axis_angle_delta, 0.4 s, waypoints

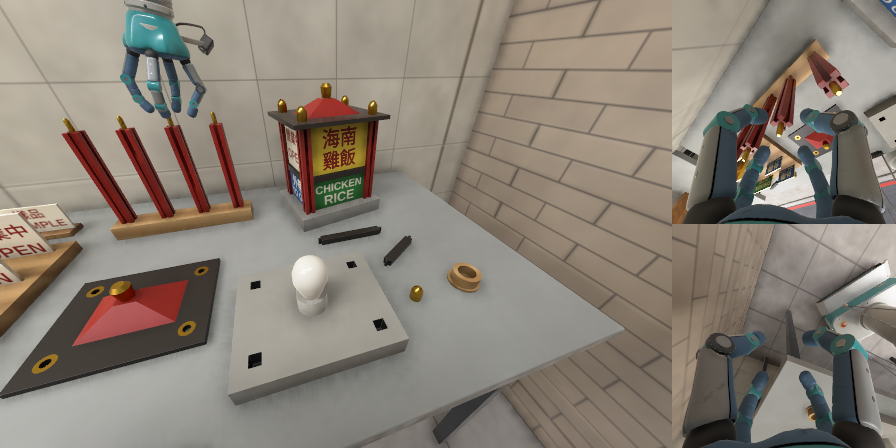R 388 -418 129, 1 0 -100, -19 98 0, 55, tips 0 -34 123, 34 0 123, 0 34 123, -34 0 123. L 520 427 245, -9 14 -99, 51 -84 -17, 50, tips 0 32 123, 32 0 123, 0 -32 123, -32 0 123. Base. Head 15 35. Camera 162 23 306, 79 21 -57, 26 -97 0

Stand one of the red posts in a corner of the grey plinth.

right position: 0.0 0.0 0.0; gripper: 5.5; thumb: 0.0 0.0 0.0; index: 0.0 0.0 0.0; middle: 0.0 0.0 0.0; ring: 0.1 0.0 0.0
left position: -0.5 0.8 -3.6; rotation: -0.83 0.12 -0.55 0.2; gripper: 3.6; thumb: 0.0 -0.8 -0.1; index: -0.7 0.0 0.0; middle: 0.0 0.7 0.0; ring: 0.7 0.0 0.0
base: 0.0 0.0 -0.1
head: -0.1 0.0
